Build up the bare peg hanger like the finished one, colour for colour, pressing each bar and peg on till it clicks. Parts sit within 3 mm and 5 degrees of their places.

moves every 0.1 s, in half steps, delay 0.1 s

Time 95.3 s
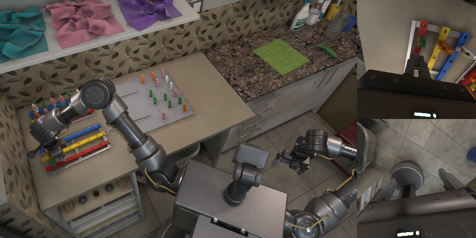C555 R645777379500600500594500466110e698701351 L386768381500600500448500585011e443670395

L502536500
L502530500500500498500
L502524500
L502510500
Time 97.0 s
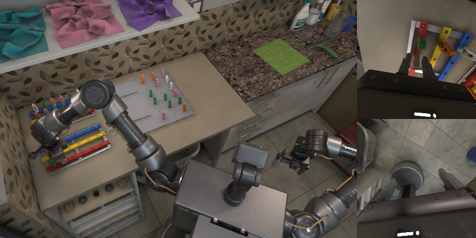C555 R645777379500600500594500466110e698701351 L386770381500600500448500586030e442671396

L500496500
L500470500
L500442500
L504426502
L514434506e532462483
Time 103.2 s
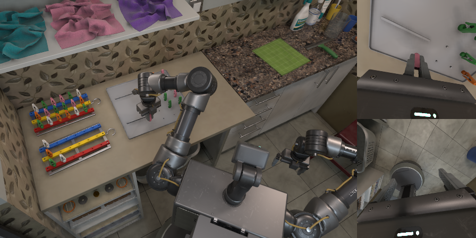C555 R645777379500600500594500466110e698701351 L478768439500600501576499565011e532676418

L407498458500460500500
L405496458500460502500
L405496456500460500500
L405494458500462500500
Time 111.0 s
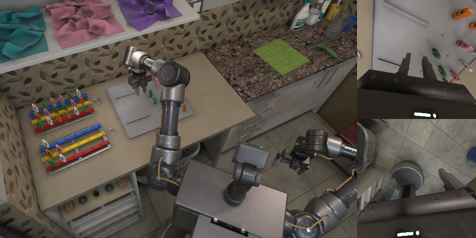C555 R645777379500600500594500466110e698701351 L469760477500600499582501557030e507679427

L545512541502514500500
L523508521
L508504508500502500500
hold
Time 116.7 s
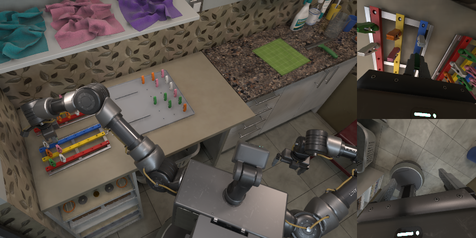C555 R645777379500600500594500466110e698701351 L372767404500600500448500585011e435680397

L500502500
L500508500
L500518498
L500526498
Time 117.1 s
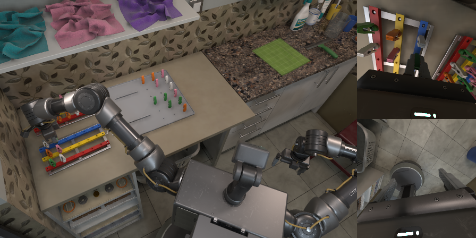C555 R645777379500600500594500466110e698701351 L372768404500600500448500585011e435680397

L500532500
L500538500e496514506
L500532500
L500528500
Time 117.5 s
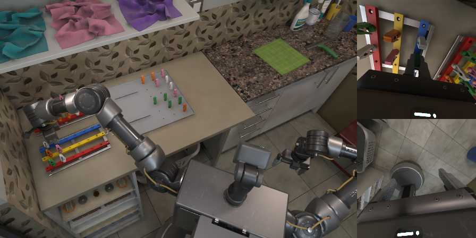C555 R645778379500600500594500466110e698701351 L372770404499600500448499586011e434681398

L500514500
L500498500
L500494500
hold
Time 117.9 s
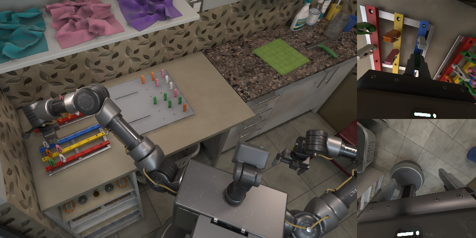C555 R644777379500600500594500466110e698701351 L372770404500600500448500585011e435681397

hold
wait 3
L500498498
L500500498500500500519
hold
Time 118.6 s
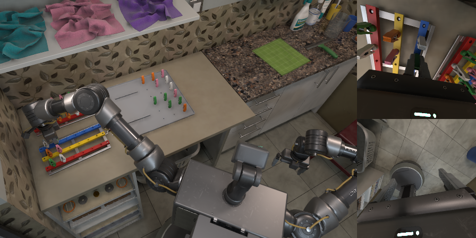C555 R644777379500600500594500466110e698701351 L372770404500600500448500585011e435681397

hold
hold
hold
hold
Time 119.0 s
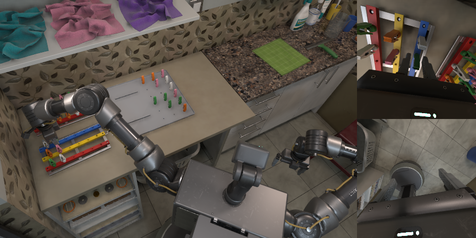C555 R645777379500600500594500466110e698701351 L372770404500600500448500585030e434681397

hold
Le502490492
L500500500e502482482
Le501478476
Le501478476
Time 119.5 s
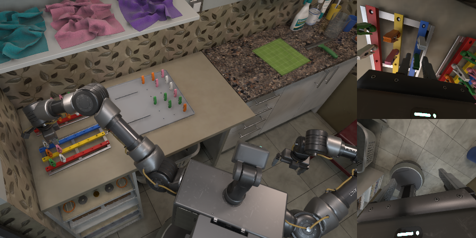C555 R645777379500600500594500466110e698701351 L372770404500600500448500585030e435679395

L500478500e507474476
L502448500e513466474
L506426502e521460477
L510426502e522466485
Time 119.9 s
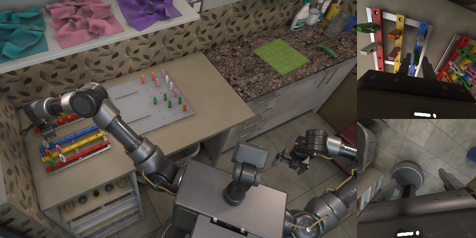C555 R644777379500600500594500466110e698701351 L372766404500600500448500585030e435674390

L534448513500504500500e538466503
L561478524500512500500e557466525
L591496534500522500500e577466546
L609502539500532500500e589470554
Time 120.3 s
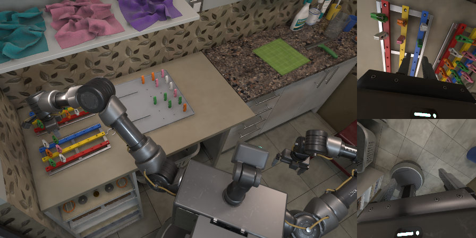C555 R644777379500600500594500466110e698701351 L380755407500600500453500588030e443667391

L617502543500536500500e597474555
L617504543500538500500e599480551
L615504541500536498500e597484543
L613506541498536498500e597488537
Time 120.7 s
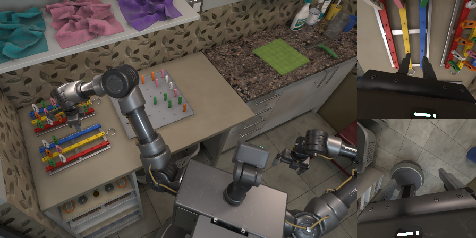C555 R645777379500600500594500466110e698701351 L403756416499600500476499597030e462661402

L615504541500538498500
L615504543500538500500
L617504541500536500500
L615504541500536500500
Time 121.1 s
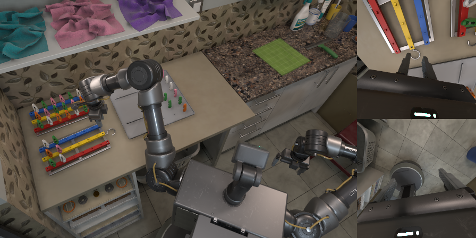C555 R645777379500600500594500466110e697701351 L426757425499600500502500600030e482660409

L615504541500538498500e594498504
L613504543500538498500e588498498
L615504543500536498500
L615504541500536500500
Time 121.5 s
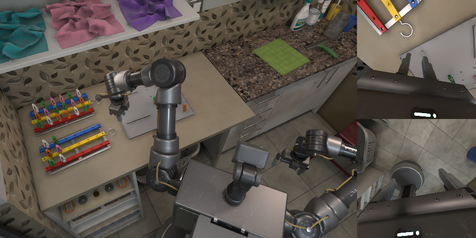C555 R645777379500600500594500466110e698701351 L449758434500600500528500596030e502660411

L615504541500536500500
L617504543500538498500
L613504543500538498500e572508484
L615504541500538498500e568510482
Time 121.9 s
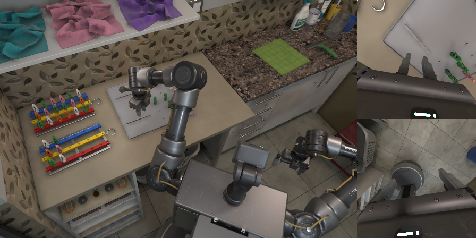C555 R645777379500600500594500466110e698701351 L473759443500600500551500586030e520662411

L613504541500536500500e566512482
L615504541500536500500e562516484
L615504543500536498500
L613504543500536498500
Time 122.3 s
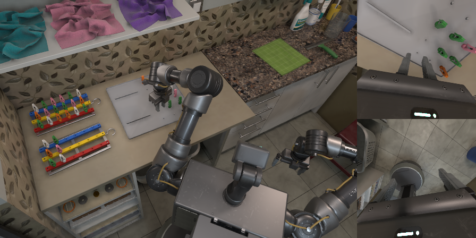C555 R645777379500600500594500466110e698701351 L496760451499600500571501570030e534665407

L613504541502536498500
L611506539502536498500e534516489
L593508534500528500500e514504492
L567510526500516500500e504502498
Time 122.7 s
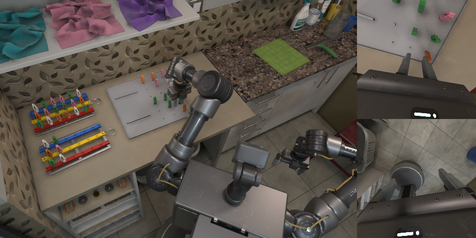C555 R645777379500600500594500466110e698701351 L518761460500600500587500550030e544669405

L538510515
L514506504502502498500
L502500502
hold
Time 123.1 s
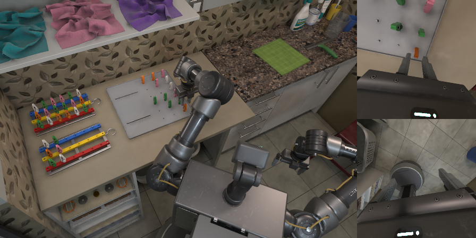C555 R645777379500600500594500466110e698701351 L525763463499600500589501546030e545670405

hold
hold
hold
L498500500
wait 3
L500532500
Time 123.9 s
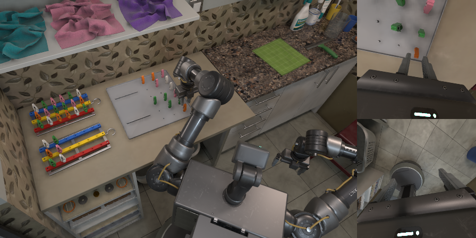C555 R645777379500600500594500466110e698701351 L525763463500600500589500546030e545670405

L500562500
L500566498
L498544500
L498522500500500500500
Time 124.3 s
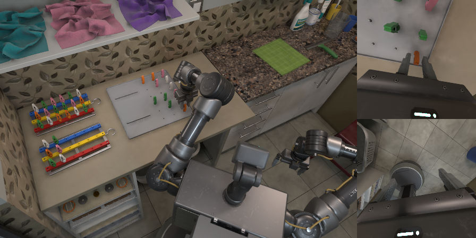C555 R645777379500600500594500466110e698701351 L525772463500600500589500546030e547675408

hold
L500502500
hold
L500500500500500500470
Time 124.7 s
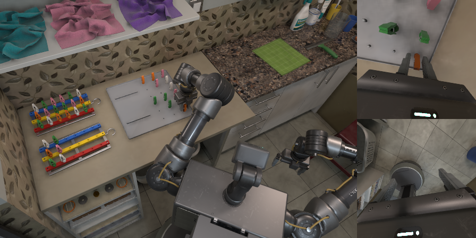C555 R645777379500600500594500466110e698701351 L525775463500600500589500546030e547676410

hold
hold
hold
hold
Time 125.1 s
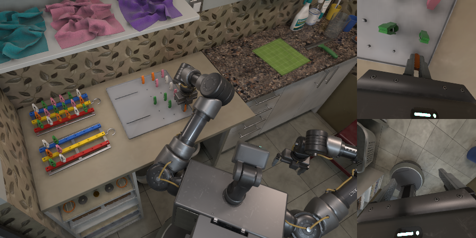C555 R645777379500600500594500466110e698701351 L525775463500600500589500546011e547677410

hold
L500494500
L500486500
L492476496
L480472487e488476488
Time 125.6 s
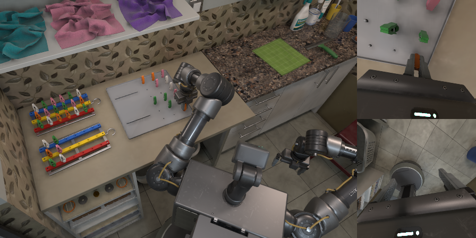C555 R645777379500600500594500466110e698701351 L525773463500600500589500546011e547676409

L455474473500494500500e482472488
L427484456500480500500e476472489
L405492446500468500500
L397496441498462500500
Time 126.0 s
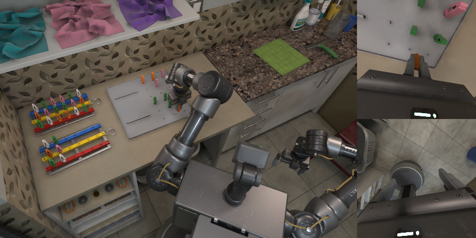C555 R645777379500600500594500466110e698701351 L514769456500600501585499553011e544671407

L395496441498460500500
L397496441500460500500
L395496441500460502500e446476509
L394496439498460502500
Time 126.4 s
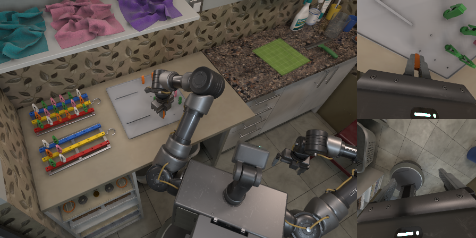C555 R645777379500600500594500466110e698701351 L496768446501600500569499572011e536666407

L395496441498460502500
L396496439500460500500
L395496441500460500500
L395494441500460502500e416482504
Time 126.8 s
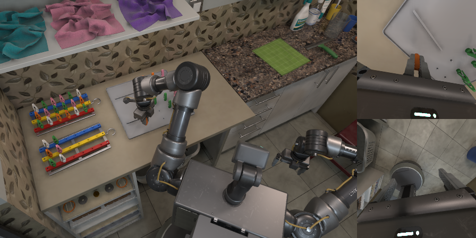C555 R645777379500600500594500466110e698701351 L475767433500600500547500589011e523662410

L393494441498460502500
L396496439498460502500
L396496439500460500500
L395496441500460500500
